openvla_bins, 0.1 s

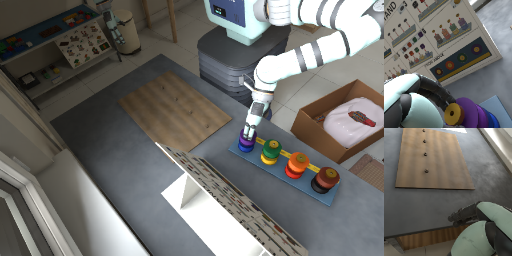R -319 -440 1111, 36 26 90, 5 95 -29, 81, tips 13 -10 103, 18 89 104, 3 90 105. L 191 10 794, 7 59 81, 35 -77 53, 29, tips 12 -19 104, 20 -61 105, 6 -59 105. Base. Camera 1500, -7 -60 -80

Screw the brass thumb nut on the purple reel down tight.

128 128 128 128 128 128 255 128 128 128 128 128 128 128 128 128 128 128 128 124 105 97 101 128 129 128 128 128 128 128 128 128 128 128 128
